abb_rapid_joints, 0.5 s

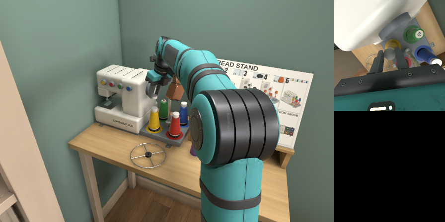R joints 56 15 81 13 73 144, 539 -635 208, 28 -4 -96, -38 -92 -7, 29. Base. Camera 164 133 632, 32 -80 -51, -92 -39 4
MoveAbsJ [56.4,15.2,81.1,12.8,73.0,143.9], vmax, fine, tool0;
g_MoveTo 28.6;
Set_base [0.0,0.0,0.0];

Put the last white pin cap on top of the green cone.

MoveAbsJ [60.6,22.8,73.5,13.5,73.4,140.3], vmax, fine, tool0;
g_MoveTo 19.0;
Set_base [0.1,0.0,0.0];
